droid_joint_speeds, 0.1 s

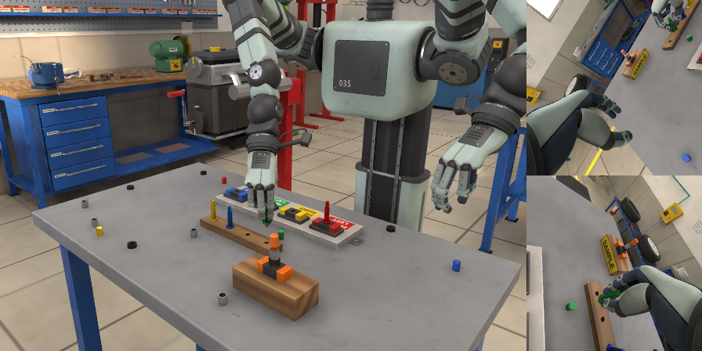R joints 120 -2 38 98 18 10 -26, 517 44 67, 0 0 -100, 81 58 0, 3, tips 13 30 105, 20 47 106, 6 44 106, -8 34 55. L joints 141 3 -50 124 -56 3 -41, 434 350 154, -1 0 -100, -97 26 1, 34, tips 13 -16 104, 20 -62 105, 5 -63 105, -9 -34 55. Torso joints 767. Base. Camera 1074 538 411, -70 -63 -34, -67 74 0

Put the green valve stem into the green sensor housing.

[0.21, 0.12, 0.16, 0.68, 0.61, 0.48, 0.91, 1.00, 0.000, 0.000, 0.000, -0.005, -0.014, -0.003, 0.001, -0.009, 0.001, 0.000, 0.000, -0.012, 0.00, 0.00, 0.00, -0.01, 0.00, 0.00, 0.01, 0.58, 0.000, 0.000, 0.000, 0.000, 0.000, 0.000, 0.000, 0.000, 0.000, 0.000, 0.000, 0.000, -0.001, 0.000, 0.000, 0.00]
